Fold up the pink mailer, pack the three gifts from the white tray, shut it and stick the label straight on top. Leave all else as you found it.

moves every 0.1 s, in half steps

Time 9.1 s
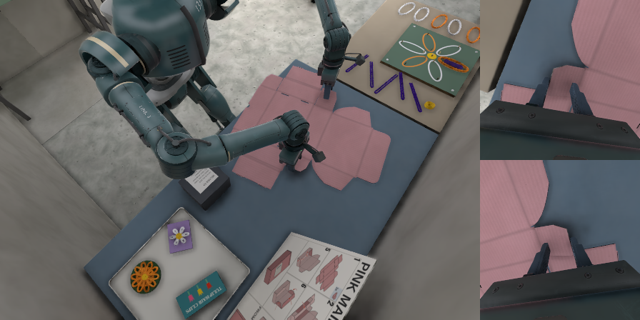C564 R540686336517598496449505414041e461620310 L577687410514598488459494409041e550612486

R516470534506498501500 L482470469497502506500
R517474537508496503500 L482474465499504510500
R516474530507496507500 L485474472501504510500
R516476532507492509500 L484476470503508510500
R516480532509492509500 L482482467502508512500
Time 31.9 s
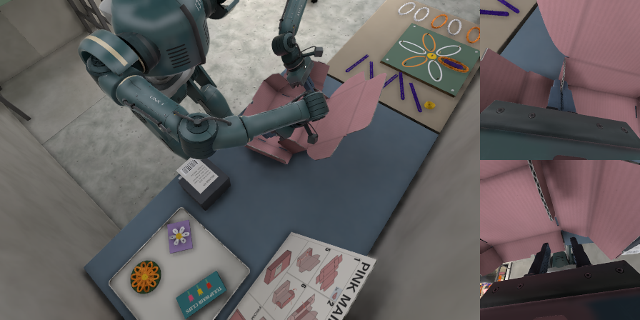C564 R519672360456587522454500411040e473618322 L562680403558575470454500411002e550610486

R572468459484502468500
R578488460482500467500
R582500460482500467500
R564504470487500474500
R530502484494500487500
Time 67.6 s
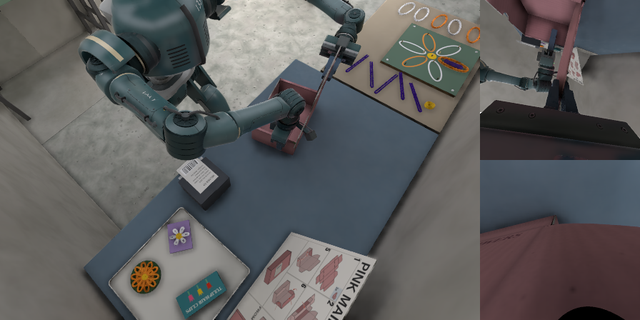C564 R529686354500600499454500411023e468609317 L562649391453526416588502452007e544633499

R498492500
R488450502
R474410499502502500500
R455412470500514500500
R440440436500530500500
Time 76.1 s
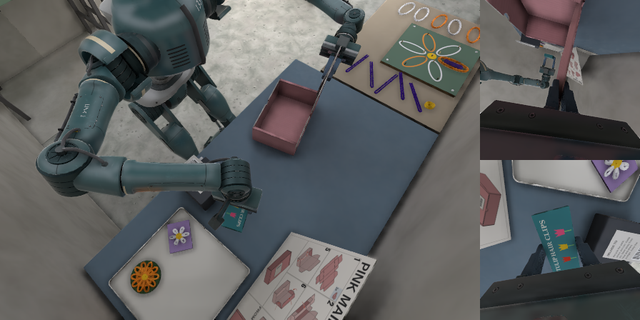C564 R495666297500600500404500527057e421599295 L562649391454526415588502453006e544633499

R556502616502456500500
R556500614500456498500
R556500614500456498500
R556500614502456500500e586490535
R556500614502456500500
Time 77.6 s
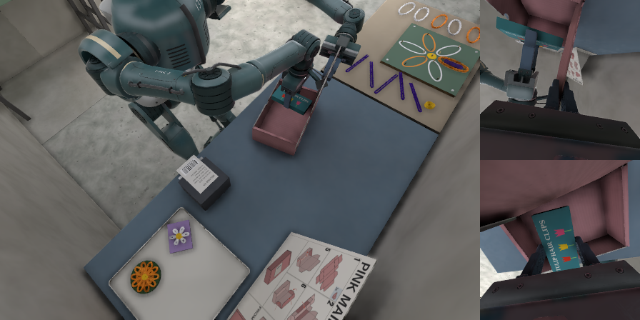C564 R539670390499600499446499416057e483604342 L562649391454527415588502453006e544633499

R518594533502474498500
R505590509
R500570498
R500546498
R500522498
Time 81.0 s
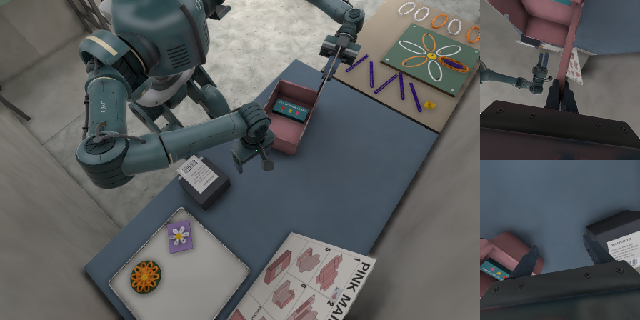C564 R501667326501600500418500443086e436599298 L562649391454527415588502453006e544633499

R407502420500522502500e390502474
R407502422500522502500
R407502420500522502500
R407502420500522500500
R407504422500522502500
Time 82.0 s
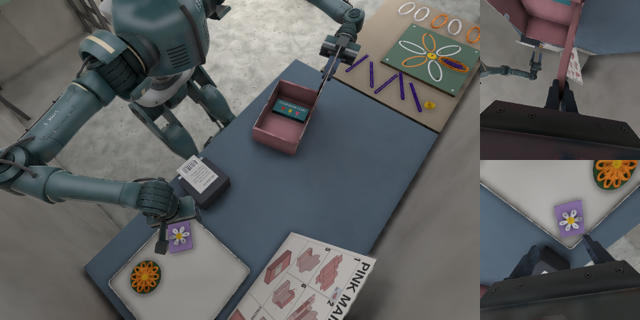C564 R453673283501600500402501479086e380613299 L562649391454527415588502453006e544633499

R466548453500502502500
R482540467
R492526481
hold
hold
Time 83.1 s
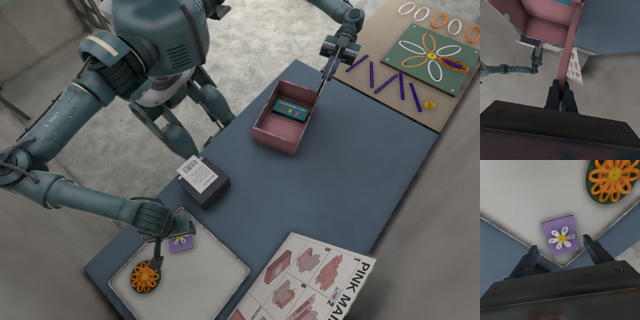C564 R448684278500600500402500479086e378616300 L562649391454527415588502453006e544633499

R493534507500498500500
R498532504
R500524500
R500516500
R500510500
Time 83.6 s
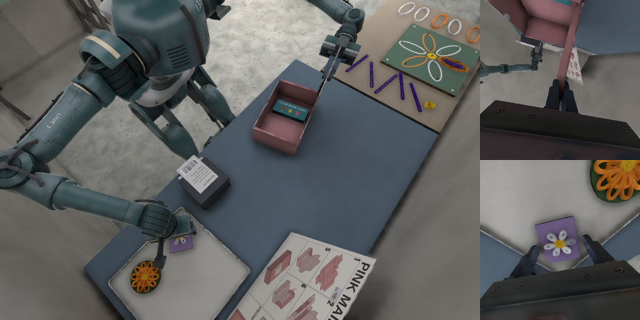C564 R447692279500600500402500478086e378616300 L562649391454527415588502453006e544633499

hold
hold
R500500500500500500497
R500500500500500500496
hold
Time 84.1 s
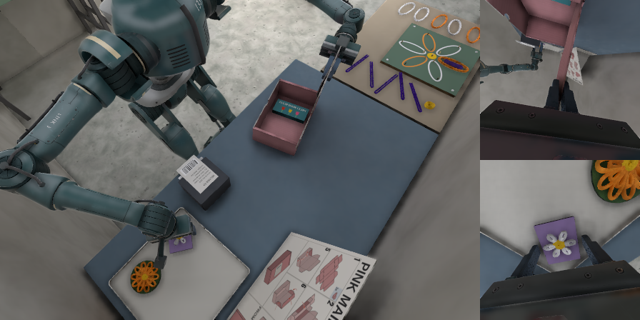C564 R447692279500600500402500478082e378616300 L562649391454527415588502453006e544633499

R500500500500500500497
hold
R500500500500500500497
hold
R502500500500500500497
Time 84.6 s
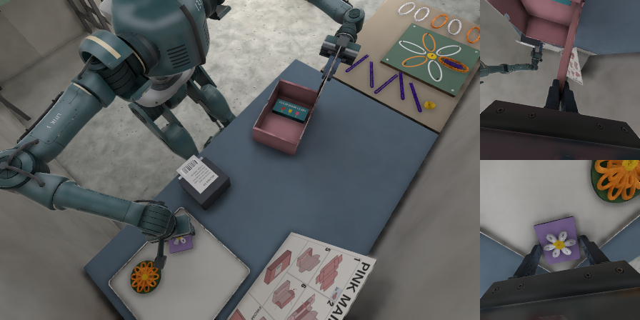C564 R447692279500600500402500478076e378616300 L562649391454527415588502453006e544633499

hold
R500500500500500500497
hold
R500500500500500500497
hold
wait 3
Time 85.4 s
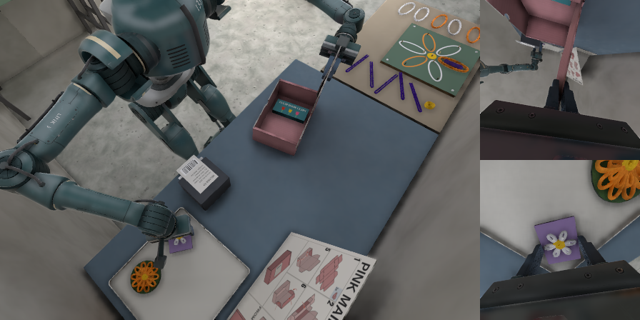C564 R447692279500600500402500478069e378616300 L562649391454527415588502453006e544633499

R500488500
R500470500
R502432498
R506400503
R526396519500496500500
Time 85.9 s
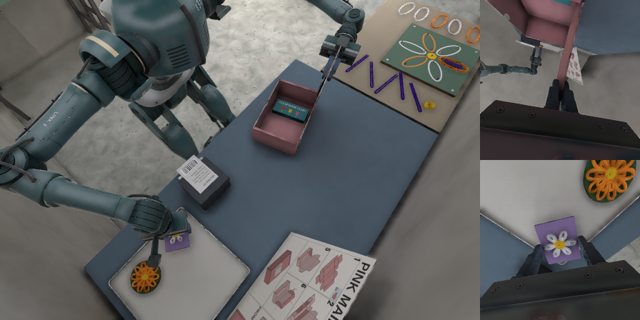C564 R448678279500600500402500478069e376616301 L562649391454527415588502453006e544633499

R547416540500492500500e532472486 Le500502500
R571452560500486502500
R588482572500482502500
R595500579502480500500
R595500579502480498500
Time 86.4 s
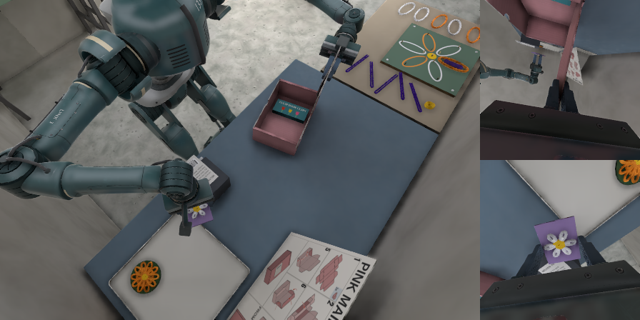C564 R467667295500600500406499465069e392607296 L562649391454527415588502453006e544633499

R595502579502480500500
R595502577500478500500e610470494
R595500577500478498500e612470504
R595500577500480498500e611476512
R595500579500480498500
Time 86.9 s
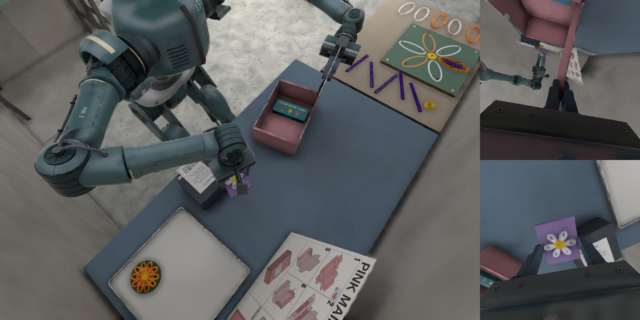C564 R493667317499600500415499447069e422599295 L562649391454527415588502453006e544633499

R595500579500480498500
R590500582502480500500
R583500589502480500500e603494545
R570500598500480498500
R561500605500480498500
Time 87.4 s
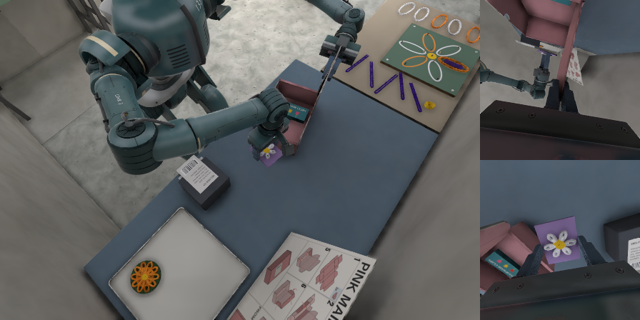C564 R516667341499600500427500432069e451598306 L562649391454527415588502453006e544633499

R555500608500480498500
R554500610500480500500
R552500610500478500500e577502576
R552500610500478498500e570502582
R554500610500480498500e565508587
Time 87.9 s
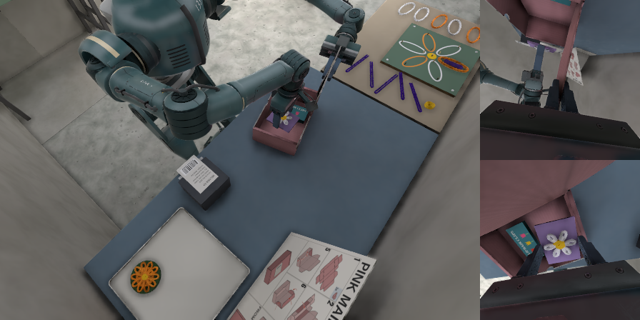C564 R531667371500600500441499419069e473599325 L562649391454527415588502453006e544633499

R553506608500480500500e559514592
R546530597500480498500
R536558577502482498500
R523576543502488498500
R508580513
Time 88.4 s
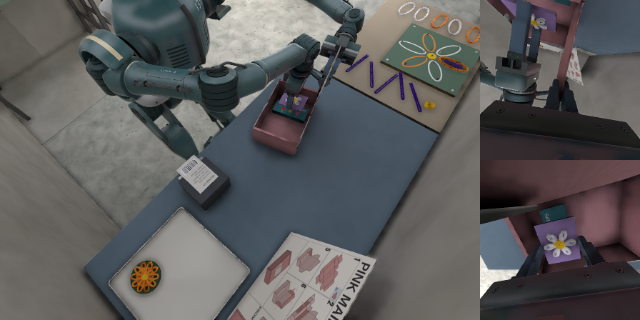C564 R541677394500600500455500410069e485608346 L562649391454527415588502453006e544633499

R502566500
R500546498
R500524498
hold
hold
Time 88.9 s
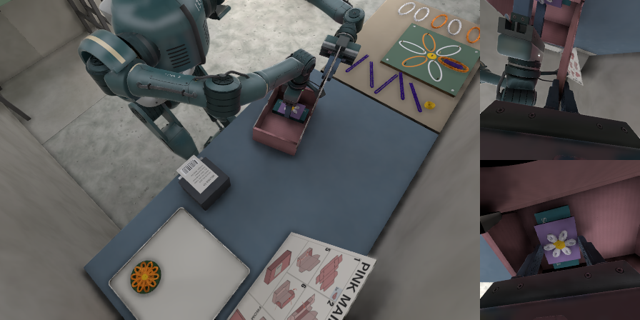C564 R542688394500600500456500410069e486614347 L562649391454527415588502453006e544633499

R500500500500500500514
hold
hold
hold
R500492498
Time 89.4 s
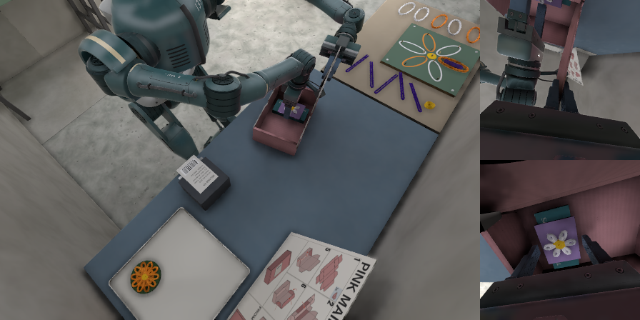C564 R542688394500600500456500410083e486614347 L562649391454527415588502453006e544633499

R500448498
R497404490
R481404459500504502500
R465432425500510502500
R454466399500516500500
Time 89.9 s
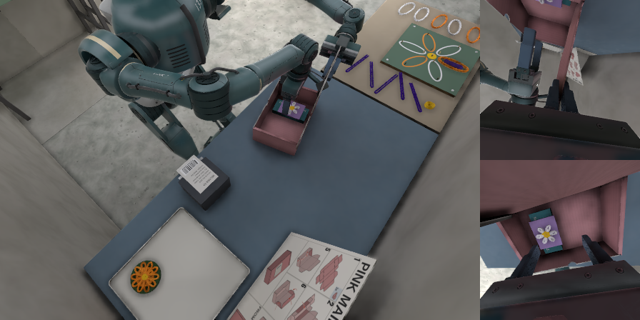C564 R536668382500600500451500413083e481603337 L562649391454527415588502453006e544633499

R448488390500520500500e438476405
R446498386500522502500e433482413
R446500386500522502522e428488418
R446500386500522502500
R444498386500522502500
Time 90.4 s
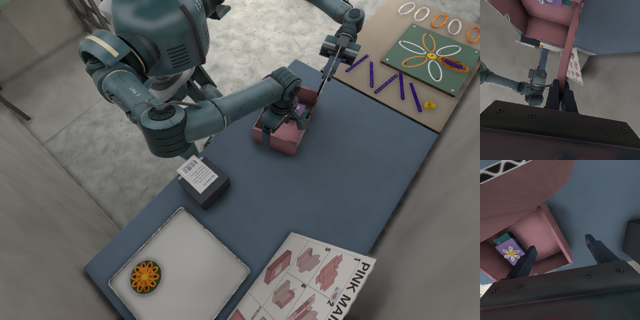C564 R522667351500600500435500424099e462598313 L562649391454527415588502453006e544633499

R440500389500522502500
R433500395498520500500
R422500403498520500500e399496451
R412500412500522502500e394498458
R410502414500522502500e391504466
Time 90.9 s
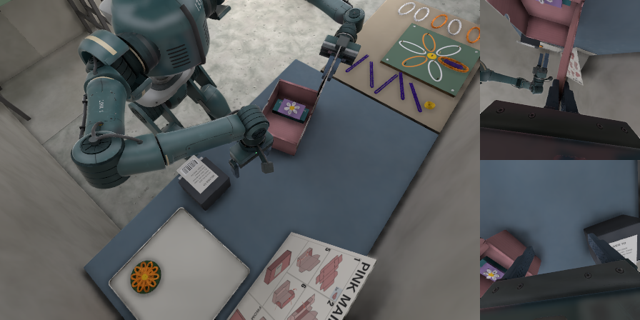C564 R501667325500600500421500439105e435598298 L562649391454527415588502453006e544633499

R408502414500522502500
R408502416500522502500
R408502418500520502500
R408502416500520500500
R410502414500522500500
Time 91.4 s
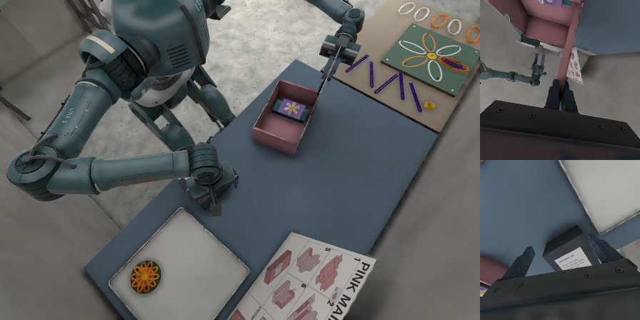C564 R475667301501600501410501456105e403604294 L562649391454527415588502453006e544633499

R408502414500522502500
R408502416498522502500
R410502416498522502500
R410502414500522502500
R410502414500520500500
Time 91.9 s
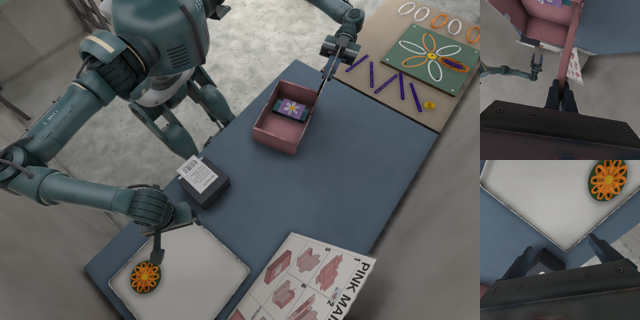C564 R450668278500600501403500476105e380613299 L562649391454527415588502453006e544633499

R408504414498520500500
R410510414498522502500
R418518417500520502500
R437536427500512502500
R457548440
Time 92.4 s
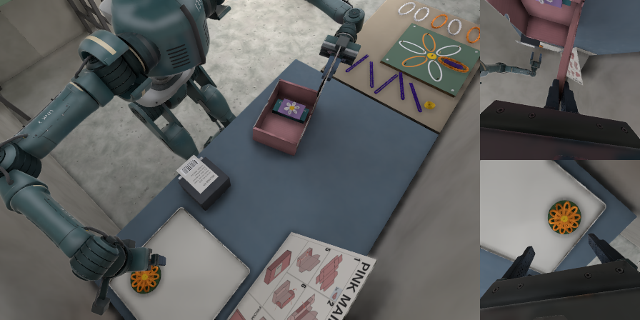C564 R429674256500600501400500491105e371617304 L562649391454527415588502453006e544633499

R475546458
R487534474
R495518489
hold
R502500500
hold
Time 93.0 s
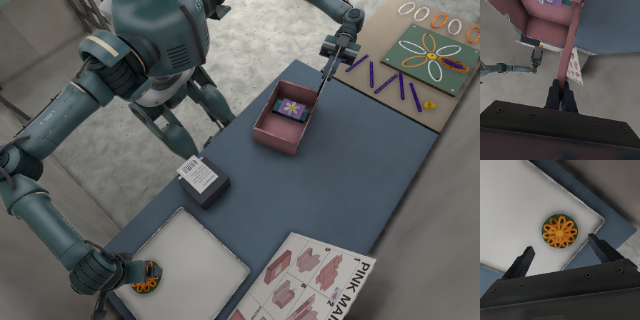C564 R426680252500600500400500491105e372617303 L562649391454527415588502453006e544633499

hold
hold
R500516498
R499532496
R499538496
R501536496
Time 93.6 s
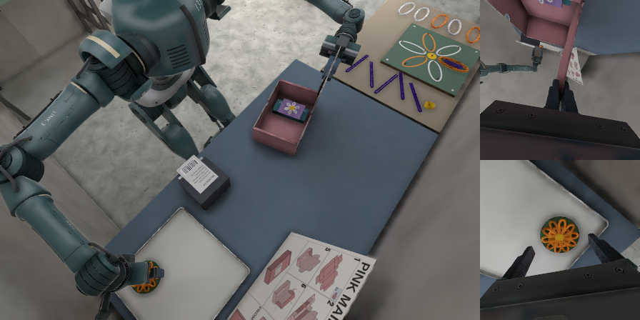C564 R426685251500600500400500491105e373617303 L562649391454527415588502453006e544633499

R500534498
R500528500
R500520500
R500514500
hold
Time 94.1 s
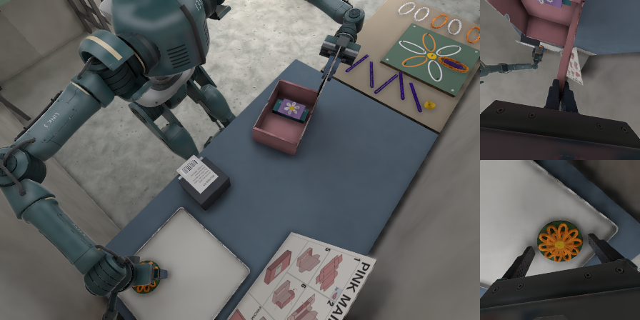C564 R426692251500600500400500491105e375617302 L562649391454527415588502453006e544633499

hold
R502500500500500500470
hold
hold
hold
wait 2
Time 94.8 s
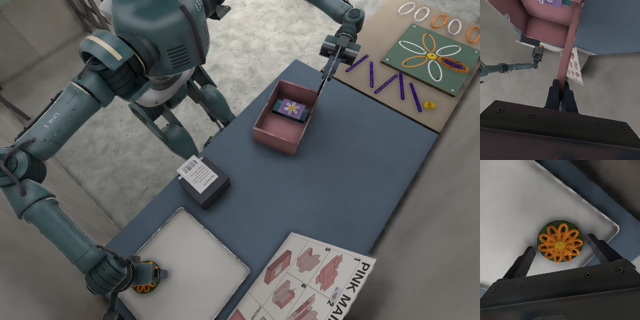C564 R426692251500600500400500491097e375617302 L562649391454527415588502453006e544633499

hold
hold
hold
hold
hold
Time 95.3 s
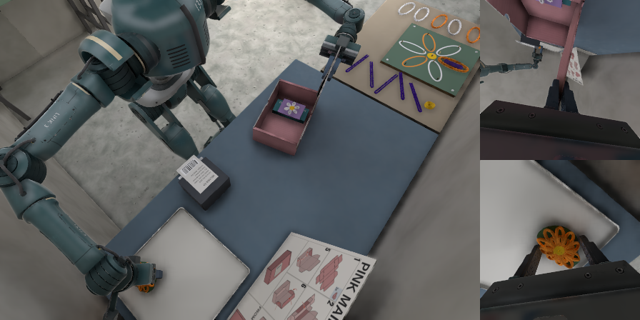C564 R426692251500600500400500491075e375617302 L562649391454527415588502453006e544633499

hold
hold
R500488500
R500470500
R500432500
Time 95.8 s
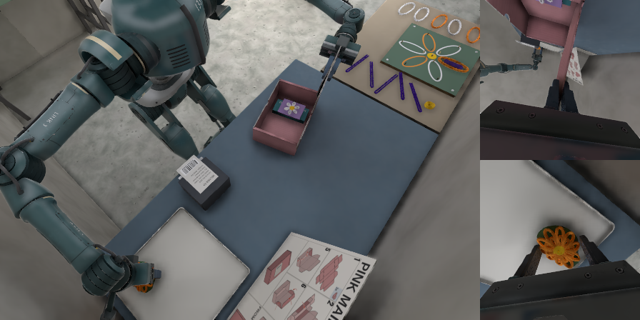C564 R426688251500600500400500491075e374617302 L562649391454527415588502453006e544633499

R506398503
R524394521
R547414542
R570452565500498500500
R586484582500496500500
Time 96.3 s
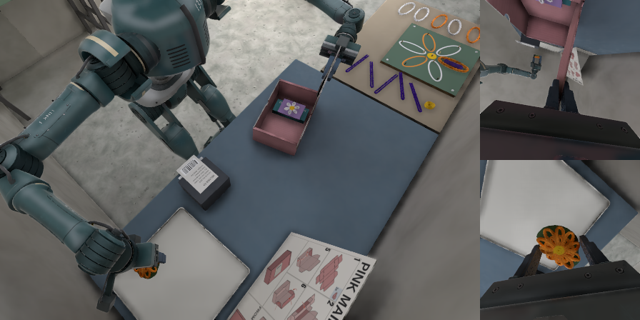C564 R437667262500600499401500490075e373616303 L562649391454527415588502453006e544633499

R592498586502496500500
R592500586
R592502586502498500500e553480479
R592502586500496500500e561474478
R590500586500496498500
